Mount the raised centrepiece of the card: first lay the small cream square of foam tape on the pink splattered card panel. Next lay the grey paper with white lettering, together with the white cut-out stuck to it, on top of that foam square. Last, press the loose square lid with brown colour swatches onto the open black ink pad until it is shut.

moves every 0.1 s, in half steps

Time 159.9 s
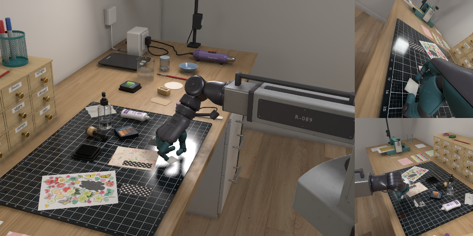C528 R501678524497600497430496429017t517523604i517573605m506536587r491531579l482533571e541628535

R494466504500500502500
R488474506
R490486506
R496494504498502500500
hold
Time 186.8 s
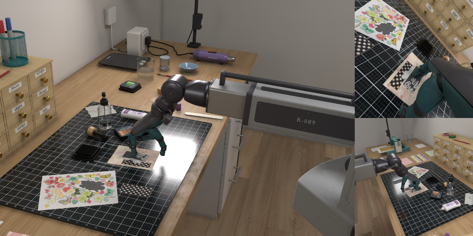C528 R482672524516599500403516517076t515502622i524593622m506593623r491532578l481533570e526619515

R487454530500518504500i500505499m500507500
R479468546500530506500m500501500
R475486553500536506500
R475496555502536506500i500499500
R475500555502536506500
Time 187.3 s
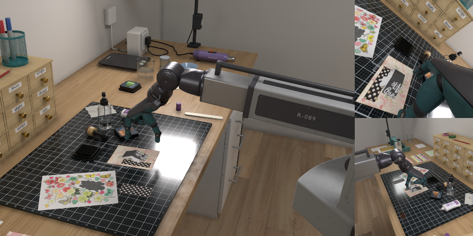C528 R477665533512599497408512538086t515497622i524598621m506599623r491532578l481533570e521614520

R475502553502536506500
R473502553504536506500
R473502553504536506500
R475502555504538506500
R475502553506536506500
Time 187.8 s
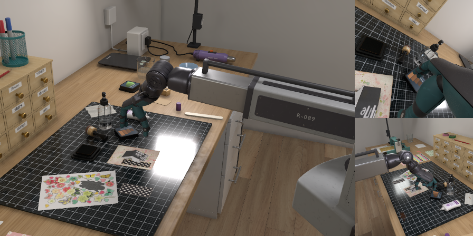C528 R470665547505600496426507566086t515497622i524597621m506598623r491532578l481533570e513615525

R475500553506536506500
R475500549506534504500
R479502542504528504500
R485502532504522502500
R494500520
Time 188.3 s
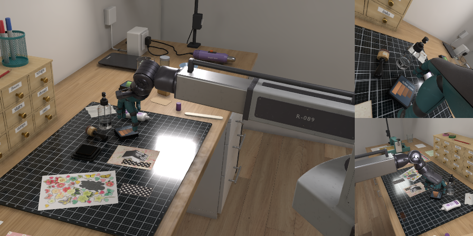C528 R463666559500600499448501586086t515497622i524597621m506598623r491532578l481533570e504617529

hold
hold
hold
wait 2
R502500500
hold
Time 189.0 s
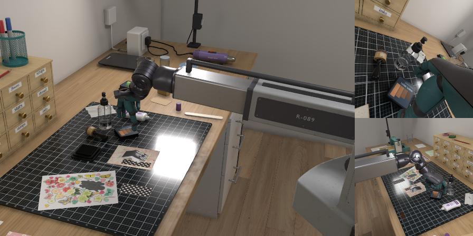C528 R463666561500600500451500587086t515497622i524597621m506598623r491532578l481533570e503617529

hold
R500500502
hold
R500502502500502500500
R496518502500504502500
R490534502500504502500
R492540502
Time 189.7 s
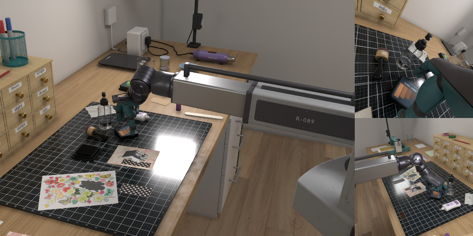C528 R461671561500600500453500588086t515497622i524597621m506598623r491532578l481533570e502620529

R496534502
R500520500
hold
R502500502
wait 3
Rt500503500i500486502m500498500
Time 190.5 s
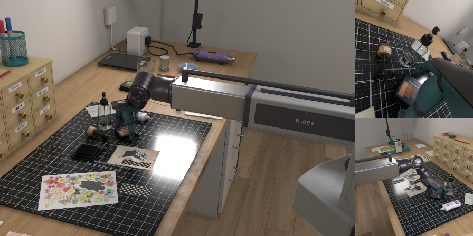C528 R461674561500600500453500588086t515497622i524597621m506598623r491532578l481533570e502625529

Rt500506500i500485502m500494500
Rt500509500m500491500
Rt500511500m500490500
Rt500510500i500499500m500490500
Rt501504500i500494500m500499499l501500500
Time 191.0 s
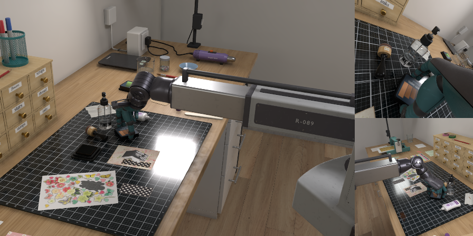C528 R461674561500600500453500588066t515505622i524584623m506588623r491532578l481533570e502624529

Rt501516499i499485499m500495499r501499496l501499497
Rt502530496i498477498m500488498l502499496
Rt503533494i498478498m499487498r500499496
Rt504535493i498474497m499485498r500499496l502500496
Rt503531494i498477498m499487498r500499496l502499496
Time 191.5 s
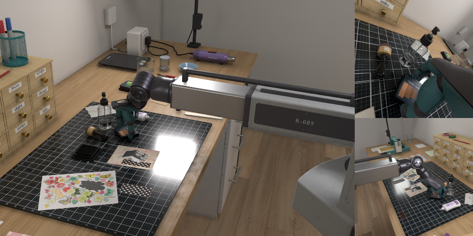C528 R461674561500600500453500588061t514507622i524582623m506584623r492531575l483531566e502624529

Rt503528495i498479498m500489498r500499496
Rt503525496i498481498m500491498r500499496l501499496
R500486500t503521497i498483499m500493499r500499496l500499496
R500462500t503519497m500494499r500499496l500500497
R498448488500492500500t502517498i498484499r500499496l500500498
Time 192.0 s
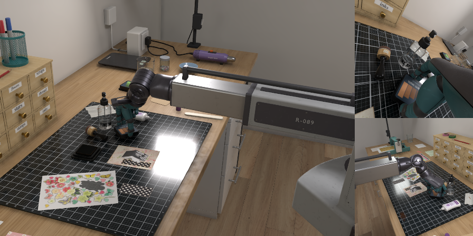C528 R461672560500600500453500588062t515507623i524583623m506584623r492529569l483530560e502621529

R497450470500480500500i499484499m500495500r500500496l500501498
R495464454500470500500r500500496
R493484448500466500500
R489496448498466500500
R483500452498466500500
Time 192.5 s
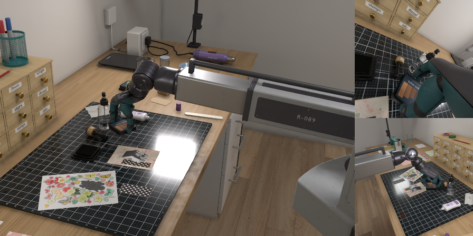C528 R460663550500600500434500575062t515507623i525583623m507584623r492529565l483531557e505615523

R473502455498466502500
R463502459498466502500t501516498i498485499r500500498
R451504463500466500500
R439504467500466500500
R433504471498466500500
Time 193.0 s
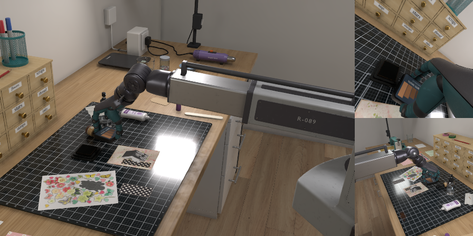C528 R448664537500600500413500548062t515507623i524583623m507584623r492529564l483531557e498616520

R431504475498466500500m500495499l501500500
R436504477500470502500t500515498
R450504483500476502500
R468502489498484502500
hold
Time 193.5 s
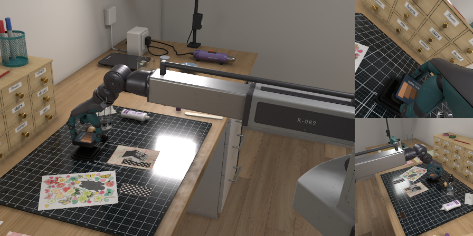C528 R433665532500600500403500526062t515507623i524583623m507584623r492528564l483531556e485616521

hold
hold
hold
R504506490504502502500
R510512480508504504500
